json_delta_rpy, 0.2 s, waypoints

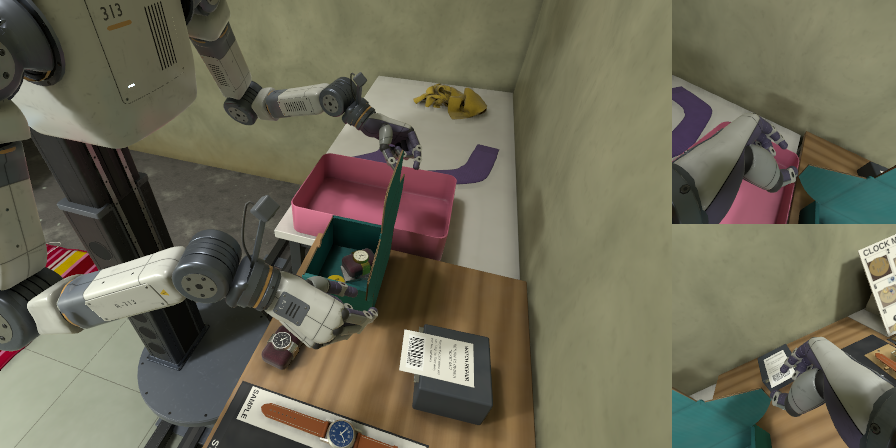R 544 -173 985, 47 67 -57, 82 -57 0, 17, tips 15 24 124, 15 69 126, 6 43 74, -10 40 66, -21 39 60. L 542 217 984, 47 -67 -58, -82 -58 0, 17, tips 15 -24 124, 15 -69 125, 6 -43 74, -10 -40 66, -21 -39 59. Base. Camera 613 -511 1443, -23 71 -66, 95 31 1

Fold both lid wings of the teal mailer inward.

{"right": {"position": {"x": 0.0, "y": 9.5, "z": -1.0}, "grip": 0.08, "thumb": {"thumb_x": 0.0, "thumb_y": 8.0, "thumb_z": -1.0}, "index": {"index_x": 0.0, "index_y": -9.0, "index_z": -2.0}, "middle": {"middle_x": 0.0, "middle_y": 0.0, "middle_z": -2.0}, "ring": {"ring_x": 0.0, "ring_y": 0.0, "ring_z": -2.0}, "little": {"little_x": 0.0, "little_y": 0.0, "little_z": -1.0}}, "left": {"position": {"x": -0.7, "y": -10.7, "z": 0.0}, "grip": 0.08, "thumb": {"thumb_x": 1.0, "thumb_y": -9.0, "thumb_z": -2.0}, "index": {"index_x": 1.0, "index_y": 9.0, "index_z": -2.0}, "middle": {"middle_x": -0.1, "middle_y": -0.1, "middle_z": -0.7}, "ring": {"ring_x": 0.0, "ring_y": 0.0, "ring_z": -2.0}, "little": {"little_x": 0.8, "little_y": 0.0, "little_z": -0.3}}, "base": {"forward": 0.0, "left": -0.2, "turn_left": 0.0}}
